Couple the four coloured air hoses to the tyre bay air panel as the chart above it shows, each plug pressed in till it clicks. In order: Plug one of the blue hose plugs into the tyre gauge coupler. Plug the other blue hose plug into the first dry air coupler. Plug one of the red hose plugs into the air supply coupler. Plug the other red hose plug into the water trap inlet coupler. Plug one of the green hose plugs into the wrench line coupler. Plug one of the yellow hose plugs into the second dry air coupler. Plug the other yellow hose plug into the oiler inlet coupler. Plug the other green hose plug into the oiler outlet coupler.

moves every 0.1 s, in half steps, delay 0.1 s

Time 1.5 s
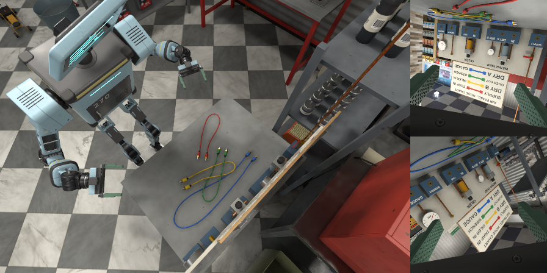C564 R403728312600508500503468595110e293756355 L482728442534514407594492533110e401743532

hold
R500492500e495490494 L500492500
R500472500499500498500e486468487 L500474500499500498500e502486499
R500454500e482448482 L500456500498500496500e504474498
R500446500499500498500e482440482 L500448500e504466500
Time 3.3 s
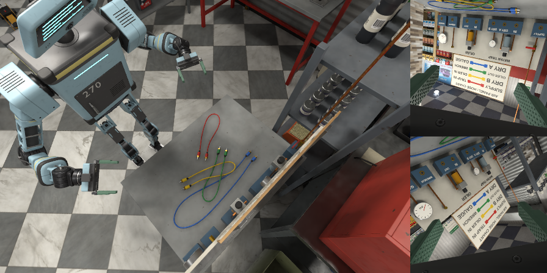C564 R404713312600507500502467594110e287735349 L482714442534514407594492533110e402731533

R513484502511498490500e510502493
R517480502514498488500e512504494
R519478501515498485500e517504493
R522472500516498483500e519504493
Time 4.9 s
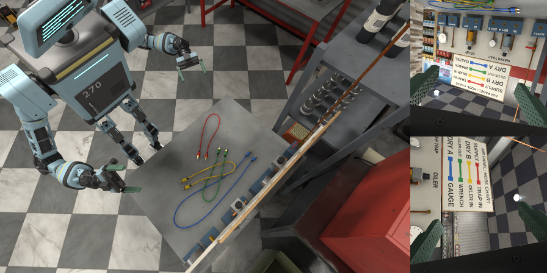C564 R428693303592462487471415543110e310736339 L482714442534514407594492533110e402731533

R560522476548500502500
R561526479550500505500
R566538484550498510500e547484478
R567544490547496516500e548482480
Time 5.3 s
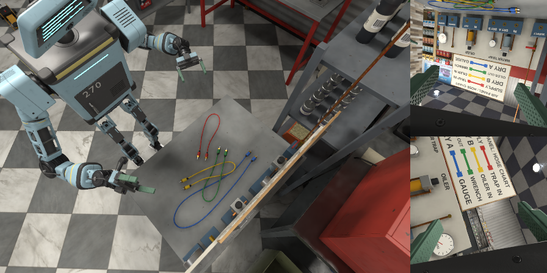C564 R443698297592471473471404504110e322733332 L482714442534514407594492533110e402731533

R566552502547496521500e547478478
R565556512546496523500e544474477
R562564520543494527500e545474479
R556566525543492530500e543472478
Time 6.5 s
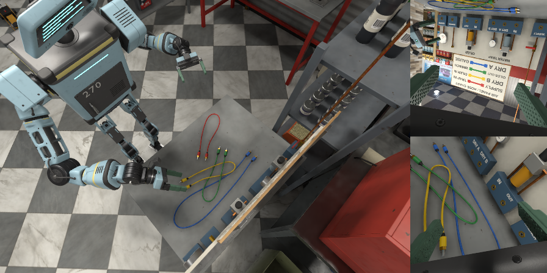C564 R470734310589546494528436428110e345716320 L482714442534514407594492533110e402731533

R492528524525492526500e519466484
R489522522524494524500e517466485
R487514518523494522500e514468488
R485512515522494520500e512470489
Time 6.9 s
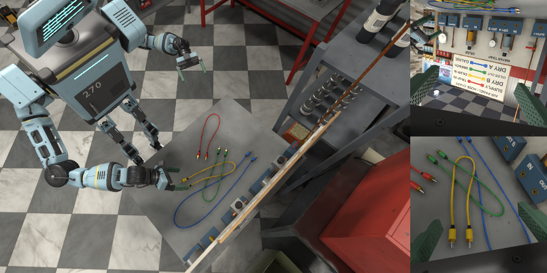C564 R468740316577563511544461419110e350707316 L482714442534514407594492533110e402731533

R485508515521494518500e512470489
R486504512518496518500e511472490
R487500509517498516500e510476493
R486500507515498515500e508478494
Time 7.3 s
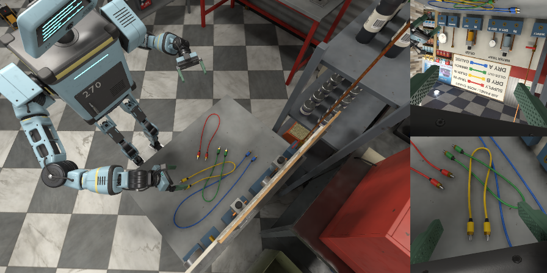C564 R465742319567570524551480416110e352701314 L482714442534514407594492533110e402731533

R488496506513498511500e508478494
R489494506512498510500e506482495
R490496503511498508500e504484495
R493496504510498506500e504486495
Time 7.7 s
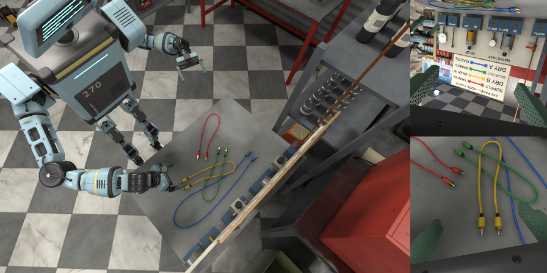C564 R463741320561573531553492415110e353697313 L482714442534514407594492533110e402731533

R495494503507498505500e504488495
R494496501505500504500
R496496500504500503500
hold
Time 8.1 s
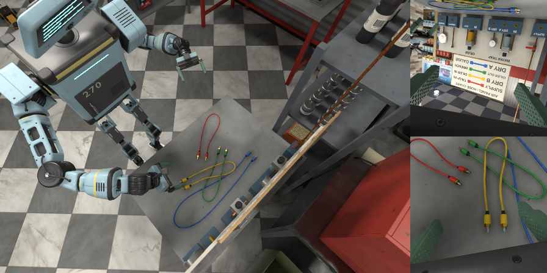C564 R461740321558573536553499415110e354695312 L482714442534514407594492533110e402731533

hold
hold
B503502501
B509507504
L504502500 B517513508
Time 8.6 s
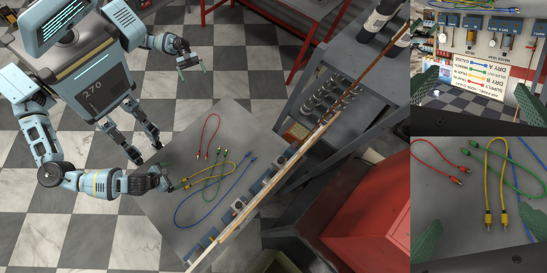C564 R462740321558573537554500416110e354695312 L482714442534514407594492533110e403731533

B525519512
B532524516
B537528518
B541532520
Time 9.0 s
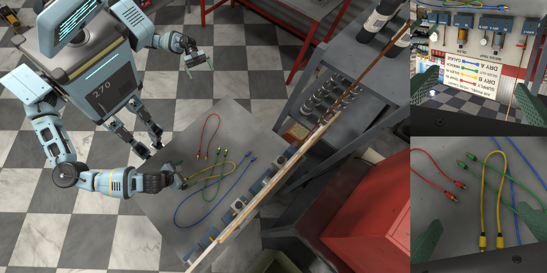C564 R478740324557573539557500418110e371695311 L495714445537514408593492536110e412731533

B544534522
B545535523
B545535522
B545535521
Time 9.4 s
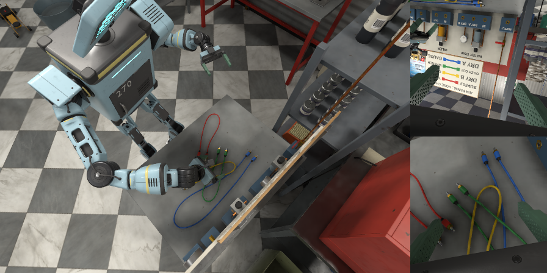C564 R514740332553573543563500422110e412695312 L522714455544514411590492543110e435731537

B542533520
B537529519
B532524516
R496498499500500500500 B526519513
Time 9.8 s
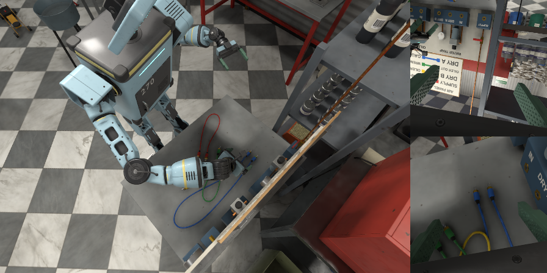C564 R540740340551573546567500426110e435695314 L541714463549515414587492548110e447731539

B519514509
B511509505
hold
hold
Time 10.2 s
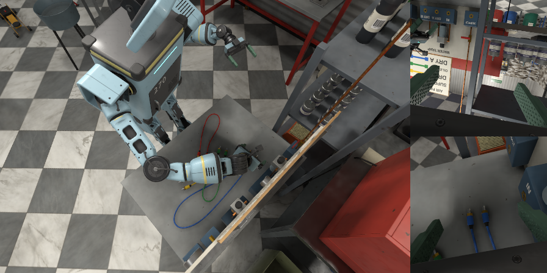C564 R555740345549573547569500428110e450695316 L552714468551514415586492550110e455731542

hold
hold
hold
hold
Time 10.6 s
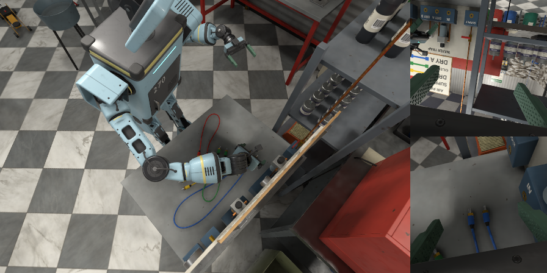C564 R554740345549573547569500428110e450695316 L551714467551514415586492551110e455731541

hold
hold
hold
R500524500500500500460
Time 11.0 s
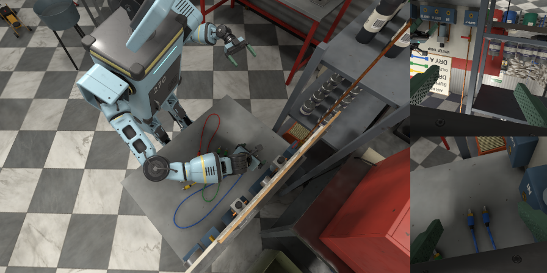C564 R554740345549573547569500428110e450695316 L551714468551514415586492551110e455731541

R499546498500500500460
R498556499500500500460
R499550498500500500460
R498542501500500500460
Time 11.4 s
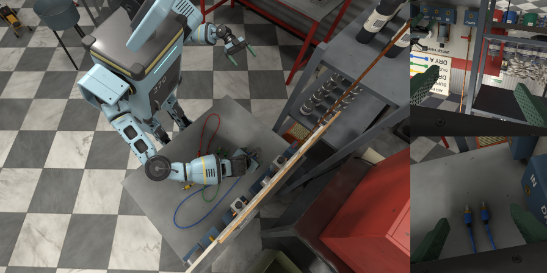C564 R553750345549573547569500428074e450700319 L551714468551514415586492551110e455731541

R500526500500500500462
R500512500
R500504500
hold
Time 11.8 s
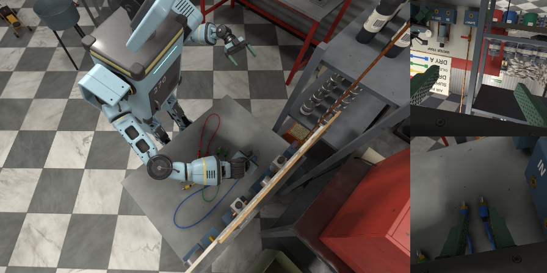C564 R553754344549573547569500428029e451702320 L551714468551514415586492551110e455731541

hold
R496510509
R494520521500502500500
R491530528
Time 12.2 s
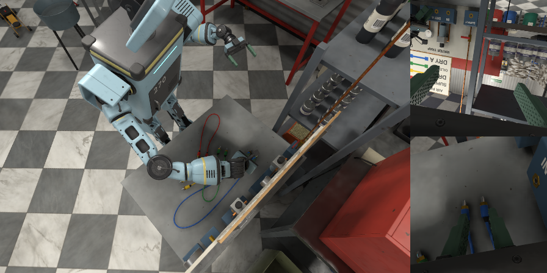C564 R553757347549573547569500427029e450703320 L551714468551514415586492551110e455731541

R492536531
R494540535502502499500e498516509
R497540532
R500532523
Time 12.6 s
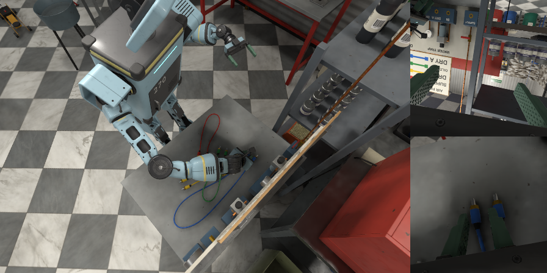C564 R551765354550573547568501427029e450707322 L551714468551514415586492551110e455731541

R502526514
R502516508
R503506503
R502502499
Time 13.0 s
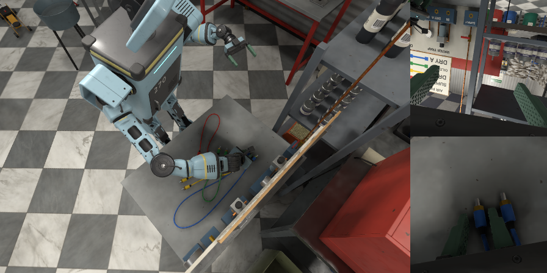C564 R552769356550573547568501427029e450709324 L551714468551514415586492551110e455731542

hold
hold
R500500500500500500471
hold
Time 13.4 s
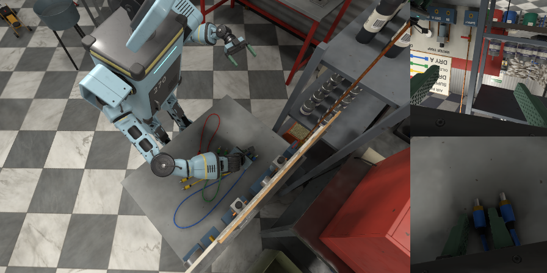C564 R552769356550573547568501427021e451709325 L551714468551514415586492551110e455731541

hold
hold
hold
hold
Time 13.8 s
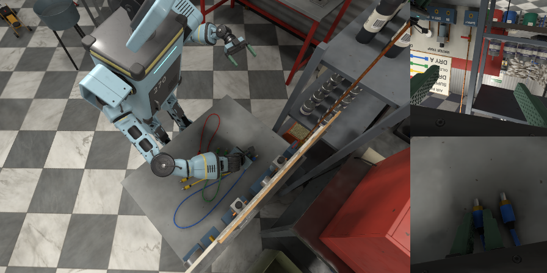C564 R552769356550573547568501427014e451709325 L551714468551514415586492551110e455731541

hold
hold
hold
hold
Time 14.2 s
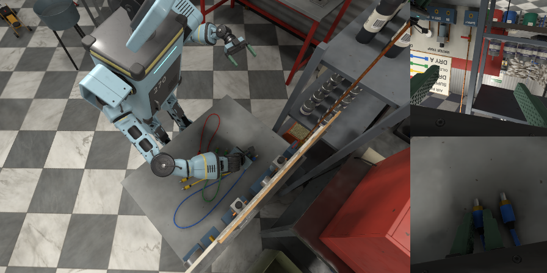C564 R552769356550573547568501427014e451709325 L551714468551514415586492551110e455731541

hold
R498480499
R492458494500504500500
R478440475498516501500
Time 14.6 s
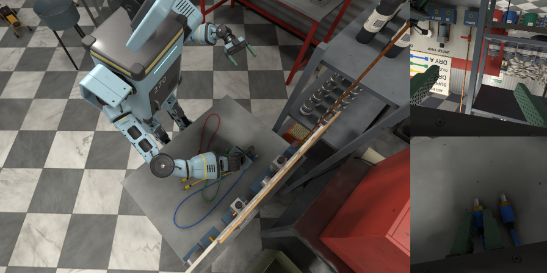C564 R551765355551573546567500426014e449707322 L551714468551514415586492551110e455731541

R462434457498528501500
R448440442500534500500
R437458435502536499500e419464443
R434472430502536499500
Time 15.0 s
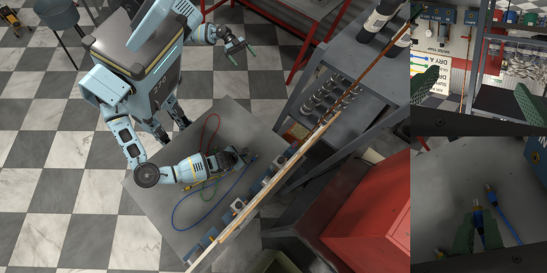C564 R540752343561573532547500412014e434699308 L551714468551514415586492550110e455731541

R431480427501534502500
R426492426501534502500
R428492425500536500500
R428496423500536500500
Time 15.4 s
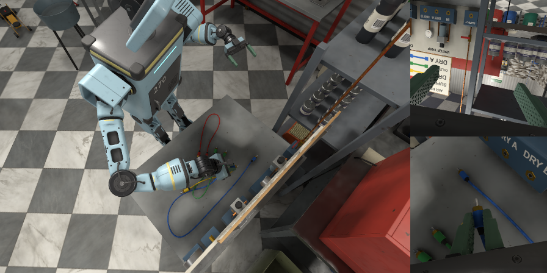C564 R526749329566573517525500403014e419696303 L551714468551514415586492550110e455731541

R428498423501536502500
R426498426501536502500
R426498426500534500500
R426500424500534500500
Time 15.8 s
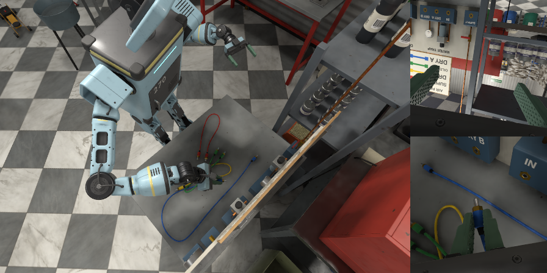C564 R508748310568573497495500400014e397691300 L551714468551514415586492550110e455731541

R426500424500536500500
R426502424498536501500
R424504424499536502500
R424504424501536502500
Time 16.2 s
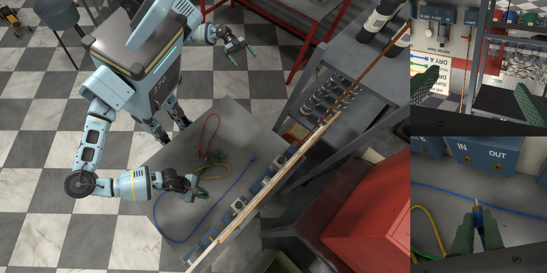C564 R491749293564573478468500405014e383685301 L551714468551514415586492550110e455731541

R426506424500534500500
R427508421500534500500
R430512418500536500500
R441516413498536501500
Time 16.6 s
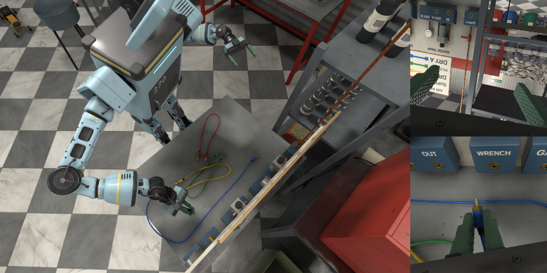C564 R474750276556574462444501417014e374678302 L551714468551514415586492550110e455731541

R453520410499534502500
R475522420501528502500
R495522435500518500500e523516493
R510518455500510500500
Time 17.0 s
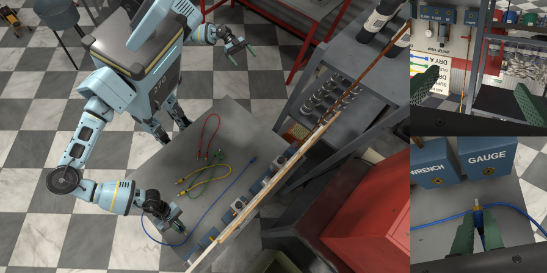C564 R468755260548574452429500430014e374679302 L551714468551514415586492551110e455731541

R515512473
R509506487
hold
hold
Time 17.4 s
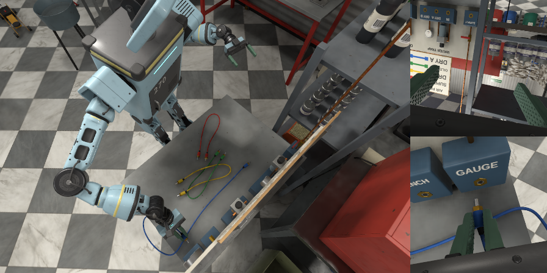C564 R470757254546574451427500432014e378682301 L551714468551514415586492551110e455731542

R501500502
hold
hold
hold
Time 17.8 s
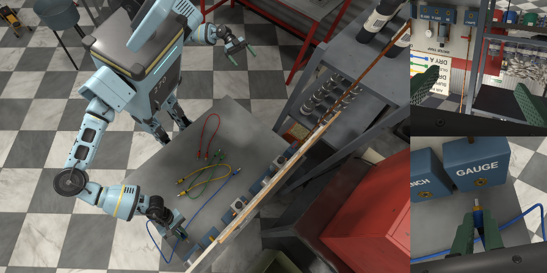C564 R470757255546574451427500432014e378682301 L551714468551514415586492551110e455731542

hold
hold
hold
R500500487
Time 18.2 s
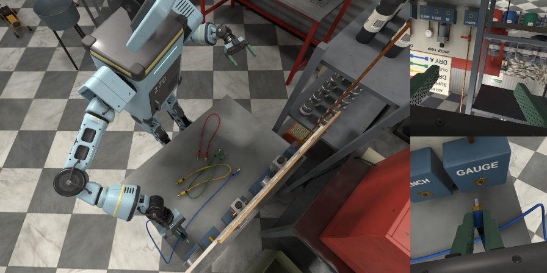C564 R470757255546574451427500432014e379682301 L551714468551514415586492551110e455731542

R502502477
R505502474
R508500477
R508498483
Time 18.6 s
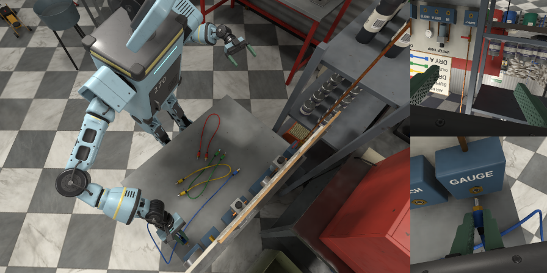C564 R471757249546574451427500432014e380683301 L551714468551514415586492551110e455731542

R507500490
R508500491
R510500491
R509500489
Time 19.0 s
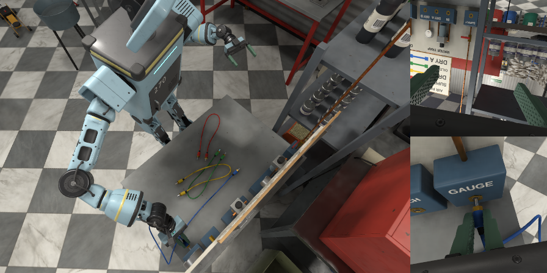C564 R472757248546574451427500432014e382684300 L551714468551514415586492551110e455731542

R513500488
R514500485
R518502482500498500500
R518502482
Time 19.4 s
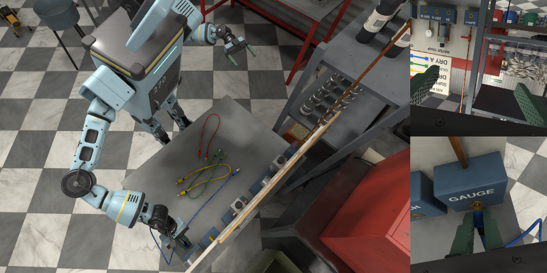C564 R474757246546575452427500431015e384686300 L551714468551514415586492550110e455731542

R521502479498500499500
hold
R516500485
hold
hold
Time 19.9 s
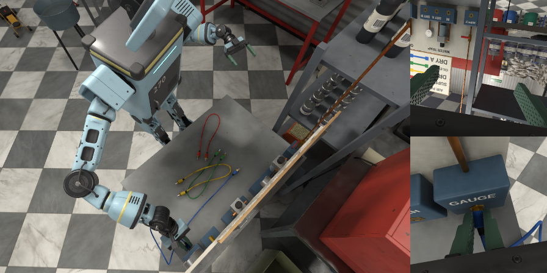C564 R474757245545575452427500432015e386686300 L550714468551514415586492550110e455731542

R508500493
R502500499
R501500502
R499500504
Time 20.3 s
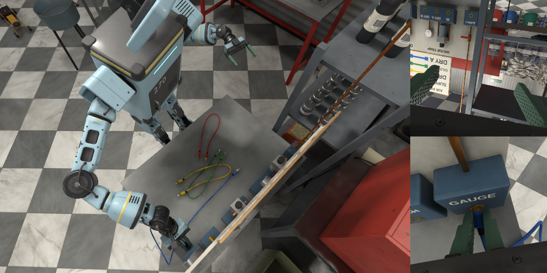C564 R474757245545574451427500432015e385686300 L551714467551514415586492551110e455731541

hold
hold
R499500504500500500514
hold
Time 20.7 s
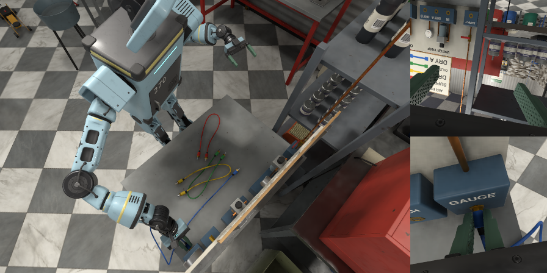C564 R474757245546574451427499432015e385686300 L551714467551514415586492551110e455731542

hold
hold
R499498502
R490482517502496499500
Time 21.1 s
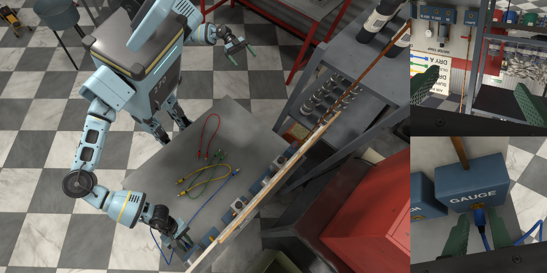C564 R474757246546574451427500432029e384686300 L551714468551514415586492551110e455731542

R486466537502492499500
R497458559500482500500
R516458575500468500500
R533462578500462500500
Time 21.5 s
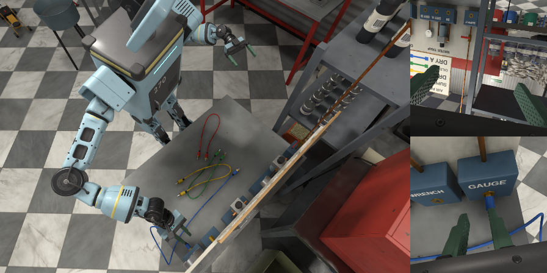C564 R474748258552574458438500422029e377679301 L551714468551514415586492551110e455731542

R548470578502462499492
R555476575502462499500
R561480574500462500500
R563484573500462500500
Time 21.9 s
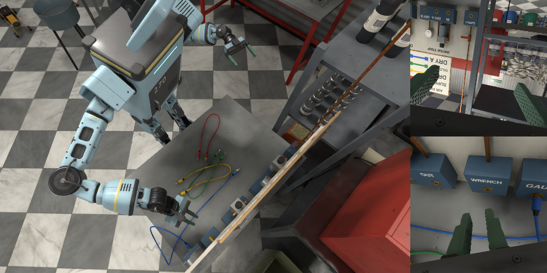C564 R486743275562574475463500407021e379680300 L551714468551514415586492551110e455731542

R562486576502462499500e535510492
R561488574500462500500
R561492574500460500500
R559496574502462501500
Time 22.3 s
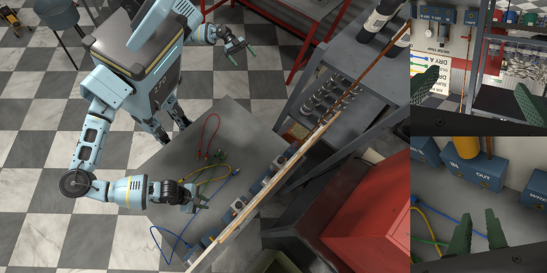C564 R500741291566574494491500400021e388683299 L551714468551514415586492551110e455731542

R559496574500462500500
R559500574500462500500
R559506574500462500500
R559512572500462500500
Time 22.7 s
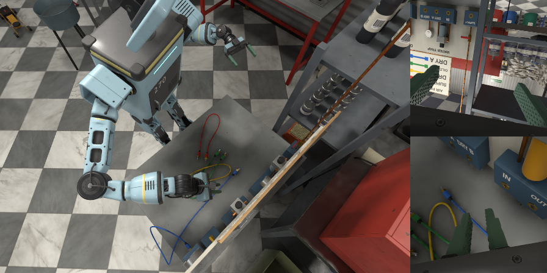C564 R513741308565575513520500402021e401689299 L551714468551514415586492551110e455731542

R556518571500462500500
R549534569500462500500
R543546560500464500500e566530518
R529552542500470500500e551526518
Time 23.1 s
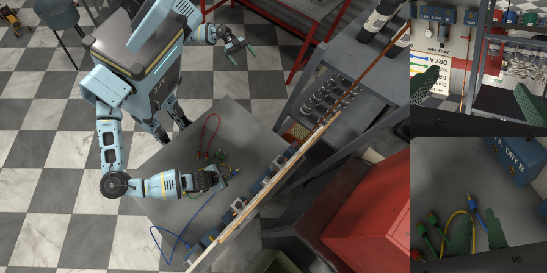C564 R524748323558575531547500412021e417696302 L551714468551514415586492551110e455731542

R515548523500476500500
R505542511500486500500
R503528503
R500514500
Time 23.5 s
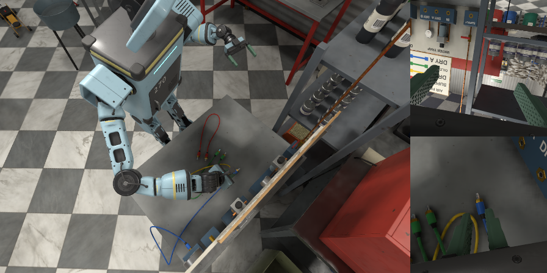C564 R527756326554575538557500418021e422700304 L551714468551514415586492551110e455731542

hold
hold
hold
R507512504505498494500
R515526510509494489500
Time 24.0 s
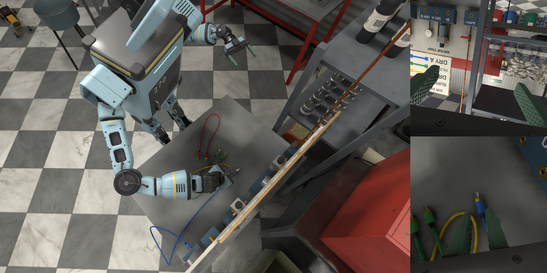C564 R527758326555575538557500418021e422702305 L551714468551514415586492551110e455731541

R523536516512492484500
R526538517513492482500
R519536515509496489500
R514526511
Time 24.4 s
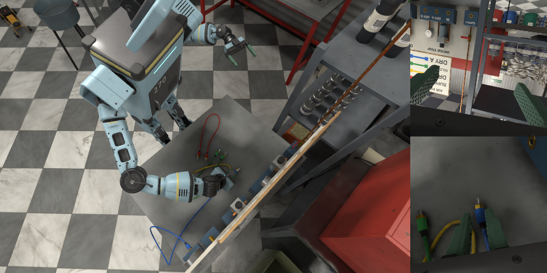C564 R531765329560565547561500421021e425709310 L551714468551514415586492551110e455731542

R510512505
R505508503
hold
hold
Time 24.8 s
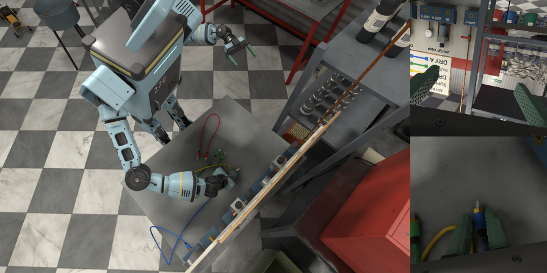C564 R533769330560564547562500421021e427712313 L551714468551514415586492551110e455731542

R498500501500500500479
hold
R500500500
hold
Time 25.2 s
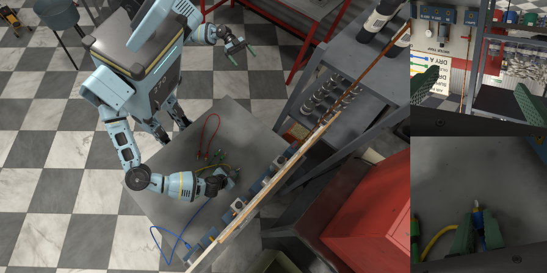C564 R533769330560564547562500421015e427712313 L551714468551514415586492551110e455731541

hold
hold
hold
hold
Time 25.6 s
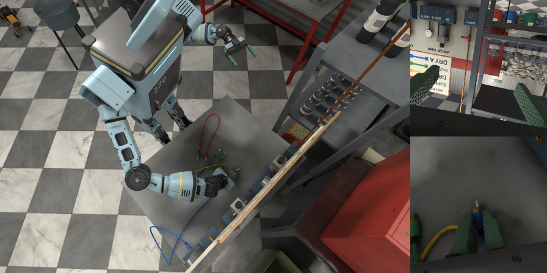C564 R533769330560564547562500421015e427712313 L551714468551514415586492551110e455731541

hold
hold
hold
R500480500
